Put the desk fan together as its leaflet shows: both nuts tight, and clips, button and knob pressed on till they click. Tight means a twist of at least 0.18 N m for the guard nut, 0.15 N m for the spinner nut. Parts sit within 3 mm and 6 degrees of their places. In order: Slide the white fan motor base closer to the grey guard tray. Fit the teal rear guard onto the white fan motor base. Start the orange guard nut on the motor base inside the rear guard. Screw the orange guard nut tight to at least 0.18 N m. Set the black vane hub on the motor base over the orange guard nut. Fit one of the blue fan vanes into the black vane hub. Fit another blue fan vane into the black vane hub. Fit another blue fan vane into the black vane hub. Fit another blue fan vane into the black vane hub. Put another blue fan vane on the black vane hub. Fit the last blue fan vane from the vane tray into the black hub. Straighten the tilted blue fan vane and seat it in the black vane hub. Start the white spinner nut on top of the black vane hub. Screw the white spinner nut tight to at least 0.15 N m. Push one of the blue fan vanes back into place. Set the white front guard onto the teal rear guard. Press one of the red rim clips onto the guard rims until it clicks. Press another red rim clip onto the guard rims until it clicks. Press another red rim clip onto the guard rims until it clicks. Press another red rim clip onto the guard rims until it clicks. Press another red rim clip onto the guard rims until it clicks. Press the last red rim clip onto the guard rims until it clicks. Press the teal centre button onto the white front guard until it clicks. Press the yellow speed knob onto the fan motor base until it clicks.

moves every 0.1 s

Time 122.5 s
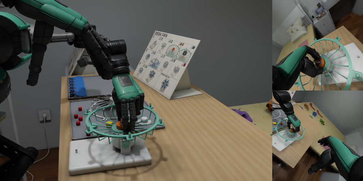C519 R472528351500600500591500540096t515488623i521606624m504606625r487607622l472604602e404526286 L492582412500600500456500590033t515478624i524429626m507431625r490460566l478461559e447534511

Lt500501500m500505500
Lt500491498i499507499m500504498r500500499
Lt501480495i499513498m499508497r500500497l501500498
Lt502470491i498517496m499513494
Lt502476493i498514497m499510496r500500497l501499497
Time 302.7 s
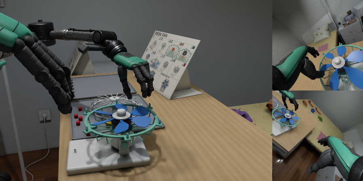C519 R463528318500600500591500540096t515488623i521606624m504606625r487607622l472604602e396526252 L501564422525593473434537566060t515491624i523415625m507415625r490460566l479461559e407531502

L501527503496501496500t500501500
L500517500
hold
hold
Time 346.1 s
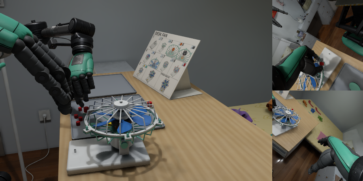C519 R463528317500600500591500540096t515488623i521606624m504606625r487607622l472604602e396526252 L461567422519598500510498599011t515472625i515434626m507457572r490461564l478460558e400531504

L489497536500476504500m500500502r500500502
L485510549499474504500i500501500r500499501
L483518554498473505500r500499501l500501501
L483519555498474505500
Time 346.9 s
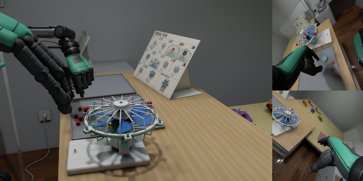C519 R463528318500600500591500540096t515488623i521606624m504606625r487607622l472604602e395526252 L449578464505600504440500580011t515472625i515435626m507457574r490460566l479461559e353530502

L484519553497475503500e465497483
L485516549497477502500e474497485
L488514539498482502500e481498489
L492509527499487501500
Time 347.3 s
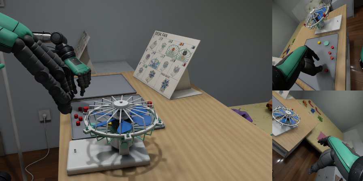C519 R463528318500600500591500540096t515488623i521606624m504606625r487607622l472604602e396526252 L442585484501600500417501556011t515472625i515435626m507457574r490460566l479461559e341529496

L496504513
L499501504500498500500
L500500500
hold
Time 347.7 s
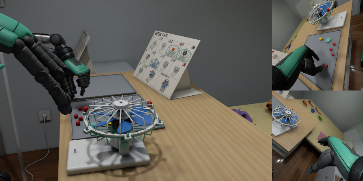C519 R463528318500600500591500540096t515488623i521606624m504606625r487607622l472604602e396526252 L442586487501600499414501551011t515472625i515435626m507457574r490460566l479461559e340529496

L500501500
L500509500
L500518500
L500525500
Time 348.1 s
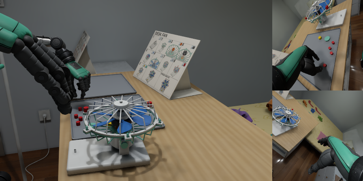C519 R463528318500600500591500540096t515488623i521606624m504606625r487607622l472604602e396526252 L441592487501600499414501551011t515472625i515435626m507457574r490460566l479461559e340529496

L500526500
L500523500
L500518500
L500514500
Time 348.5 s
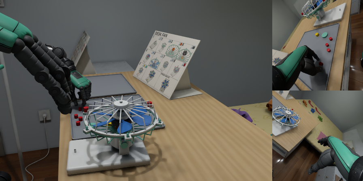C519 R463528318500600500591500540096t515488623i521606624m504606625r487607622l472604602e396526252 L442601487501600499414501551011t515472625i515435626m507457574r490460566l479461559e343529497

L500512500
L500507500
hold
L500500500
Lt500494500i500507500
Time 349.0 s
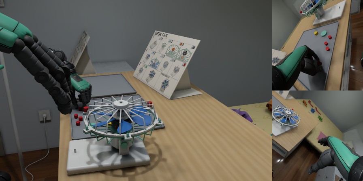C519 R463528318500600500591500540096t515488623i521606624m504606625r487607622l472604602e396526252 L442603487501600499414501551011t515472625i515435626m507457574r490460566l479461559e343529498

hold
Li501507500
Lt500495500i501508500
Lt501496499i501506498
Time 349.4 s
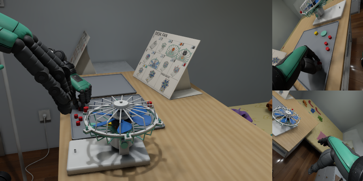C519 R463528318500600500591500540096t515488623i521606624m504606625r487607622l472604602e396526252 L442603487501600499414501551003t515467625i516441627m507457574r490460566l479461559e343529498

Lt501491497i502510496m500500497r500500498l500499498
Lt501487495i502512494r500500497l501500497
Li502511496m500500497l501499497
Lt501486496i502512496m500500497r500500497l501499498
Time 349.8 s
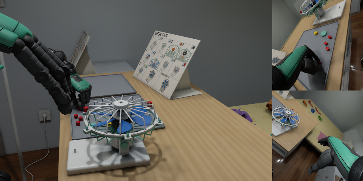C519 R463528318500600500591500540096t515488623i521606624m504606625r487607622l472604602e396526252 L442603487501600499414501551002t515466624i516442626m507457571r490460563l479460556e343529498

Lt501487496m500500497r500500497l501500498
Lm500500497l500500498
Lm500500497r500500497l500500498
hold
L500497500m500500497r500499497l500499498
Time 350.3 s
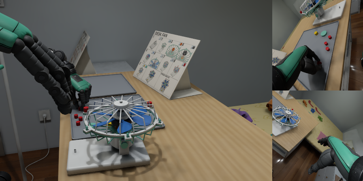C519 R463528318500600500591500540096t515488623i521606624m504606625r487607622l472604602e396526252 L442603487501600499414501551002t515466624i516442626m507456567r491460560l479460554e343529498

L500493500
L503487496500497500500t502488497m500500497l500499498
L509481490500493500500r499499498e501497500
L518477480501488501500e507493504
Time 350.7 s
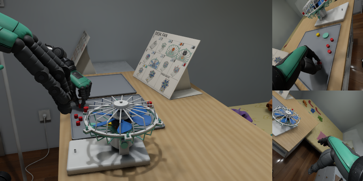C519 R463528318500600500591500540096t515488623i521606624m504606625r487607622l472604602e396526252 L443598485501600499412501547002t515466625i516442626m507456564r490459557l479459552e343528497

L529474469501482501500m500499499r499499499l500499499e518490509
L536474461500477501500e531493514
L538474458500475500500e540501517
L538472458500474500500r500498499e551508519
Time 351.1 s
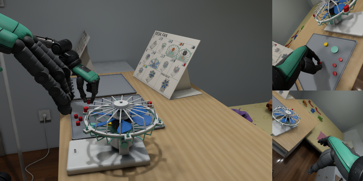C519 R463528317500600500591500540096t515488623i521606624m504606625r487607622l472604602e396526252 L456588470499600500402499520003t515466625i516442626m507455563r490458556l478458551e355526503

L538472459500474500500
L538473459500474500500
L539474459500474500500
L538473460500475500500
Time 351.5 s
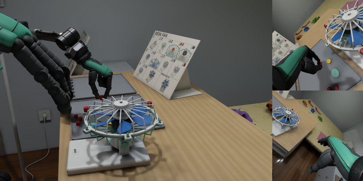C519 R462528318500600500591500540096t515488623i521606624m504606625r487607622l472604602e395526252 L472577453498600499401498484003t515466625i516442626m507455563r490457555l478458551e385531507

L535475462500476501500
L528482469500480501500
L518495479500487500500
L509502489500493500500
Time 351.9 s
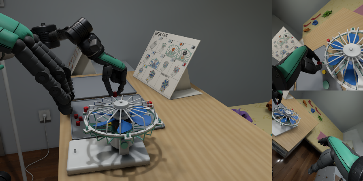C519 R463528317500600500591500540096t515488623i521606624m504606625r487607622l472604602e396526252 L484570440497600498410497458003t515466625i516442626m507455563r490457555l478458551e413534499

hold
hold
L500500501
hold
hold
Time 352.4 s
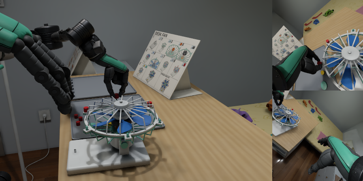C519 R463528318500600500591500540096t515488623i521606624m504606625r487607622l472604602e395526252 L484570439497600498411497455003t515466625i516442626m507455563r490457555l478458551e415534498

L500501501
L500502502500500501500
L500503501
L500503500
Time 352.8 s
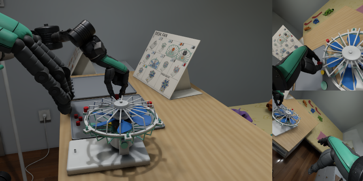C519 R463528318500600500591500540096t515488623i521606624m504606625r487607622l472604602e395526252 L484571440496600498411496455003t515466625i516442626m507455563r490457555l478458551e415534498

hold
L500501500
L500502500
hold
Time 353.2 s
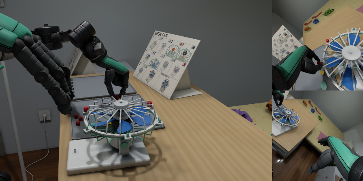C519 R463528318500600500591500540096t515488623i521606624m504606625r487607622l472604602e395526252 L485572439496600498411496455003t515466625i516442626m507455563r490457555l478458551e415534498

L500500500
hold
hold
hold
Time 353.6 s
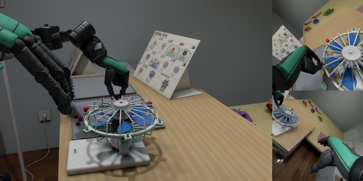C519 R463528318500600500591500540096t515488623i521606624m504606625r487607622l472604602e395526252 L485572440496600498411496455003t515466625i516442626m507455563r490457555l478458551e415534498

hold
hold
L499498500
L499496500
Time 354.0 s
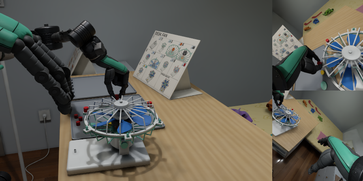C519 R463528318500600500591500540096t515488623i521606624m504606625r487607622l472604602e395526252 L484571439496600498411496455003t516466625i516442626m507455563r490457555l478458551e415534498

hold
L500498500
hold
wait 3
L500501500499501500500
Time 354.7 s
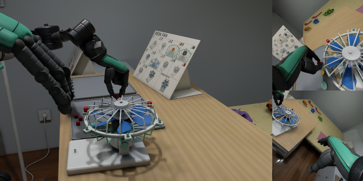C519 R463528318500600500591500540096t515488623i521606624m504606625r487607622l472604602e395526252 L484571439496600498411496456003t516466625i516442626m507455563r490457555l478458551e415534498

L500502500
L499502500500500500500
L499502500
L500502500
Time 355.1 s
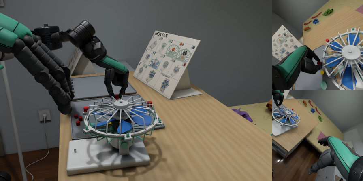C519 R463528318500600500591500540096t515488623i521606624m504606625r487607622l472604602e395526252 L484572439496600498410496456003t516466625i516442626m507455563r490457555l478458551e414534498

Lt502487496
L500501500
L500502500
L500503500
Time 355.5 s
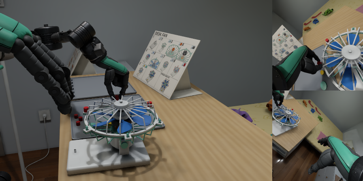C519 R463528318500600500591500540096t515488623i521606624m504606625r487607622l472604602e395526252 L484572439496600498410496456003t516466625i516442626m507455563r490457555l478458551e414535498

L500503500
L500503500
L500502500
L500502500
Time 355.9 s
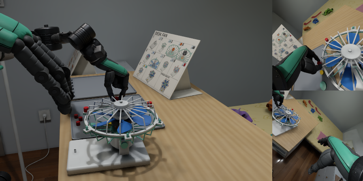C519 R463528318500600500591500540096t515488623i521606624m504606625r487607622l472604602e395526252 L484574439496600498410496456003t516466625i516442626m507455563r490457555l478458551e414535498

L500502500
hold
L500500500
hold
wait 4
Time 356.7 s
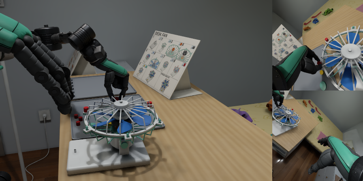C519 R463528318500600500591500540096t515488623i521606624m504606625r487607622l472604602e395526252 L484574439496600498410496456002t516466625i516442626m507455563r490457555l478458551e414535498

L500501500
L500502500t501481493i502517494
L500503500t501479492i503519493
L500503500
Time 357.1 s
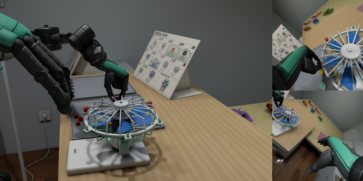C519 R462528317500600500591500540096t515488623i521606624m504606625r487607622l472604602e395526252 L484574439496600498410496456002t516466624i516442626m507455563r490457555l478458551e414535498

hold
Li502519492
hold
L500500500
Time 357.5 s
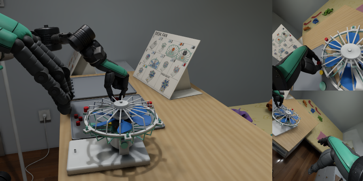C519 R463528317500600500591500540096t515488623i521606624m504606625r487607622l472604602e395526252 L484574439496600498410496456002t515466624i516443626m507455563r490457555l478458551e414535498

L500499501
L500498501
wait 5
Lt501489497i502510497
Lt499500500i500501500
Lt500501500i500499500
Lt500501500i500499500
Lt500501499i500498499
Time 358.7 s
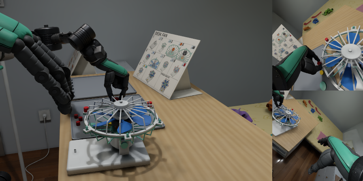C519 R463528318500600500591500540096t515488623i521606624m504606625r487607622l472604602e395526252 L484574439496600498410496456005t516469625i516441626m507455563r490457555l478458551e414535498

Lt500502499i500497499
Lt500505499i499493499m500500502r500502504l500502503
Lt499504500i499495500m500501507l500501503
Lt499501500m500500505r500502507l501502506
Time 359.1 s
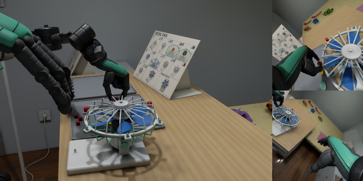C519 R463528318500600500591500540096t515488623i521606624m504606625r487607622l472604602e395526252 L484574440496600498410496456012t516472624i515435625m507456566r490459558l478459553e414535498

Lm500500503r500500504l500501503
L500495500500501500500m499501504r500500503
L500486500500503500500i500501500r500500502l500500502
L499478500499511499500i500501500m500501504r500500502
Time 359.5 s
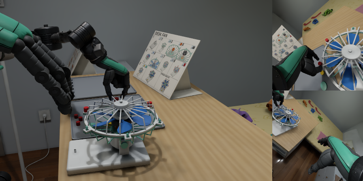C519 R463528318500600500591500540096t515488623i521606624m504606625r487607622l472604602e395526252 L485571440496600498410496458011t515472624i515434625m506457571r490459563l478460556e414534498

L497477501498523499500i500501500r500500502
L490485504497534499500i500499500m500499502r500500502l501500501
L480498509496541499500i500499500
L473508512495544499500r500501501l500500501
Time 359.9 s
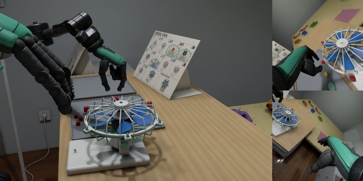C519 R463528317500600500591500540096t515488623i521606624m504606625r487607622l472604602e395526252 L481566441496600496400496500011t515472624i515434625m506457574r490459565l479460558e400532504

L470513513495545500500l500501501
L470514513495545500500i500501500
L471515513495544501500
L471515513495544502500
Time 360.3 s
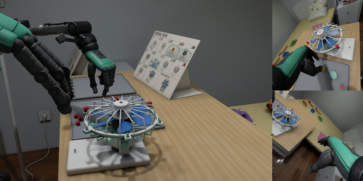C519 R462528318500600500591500540096t515488623i521606624m504606625r487607622l472604602e395526252 L468571447493600494419498559011t515472624i515434626m506457574r490460566l478461559e381529507

L471516513496545503500
L471516512496545504500
L471516511497545505500
L474518510498544505500
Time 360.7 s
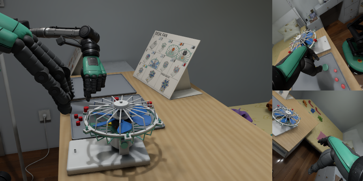C519 R463528318500600500591500540096t515488623i521606624m504606625r487607622l472604602e395526252 L456578452486599497470499595011t515472624i515435626m506457574r490460566l478461559e382530507

L480521507498543505500
L487521504499537505500
L494517502500527504500
L498512501500517503500
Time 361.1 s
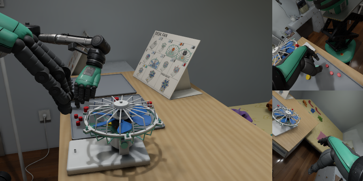C519 R463528318500600500591500540096t515488623i521606624m504606625r487607622l472604602e395526252 L451585455481598504520500598011t515472624i515435626m506457574r490460566l478461559e392534506

hold
hold
L499500500501500500500
hold
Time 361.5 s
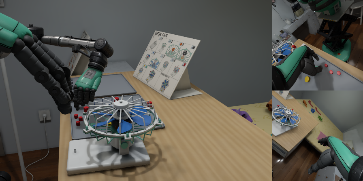C519 R463528318500600500591500540096t515488623i521606624m504606625r487607622l472604602e395526252 L450587455480598506527500596011t515472624i515435626m506457574r490460566l478461559e395535505

hold
L497508500
L495518500
L493525500
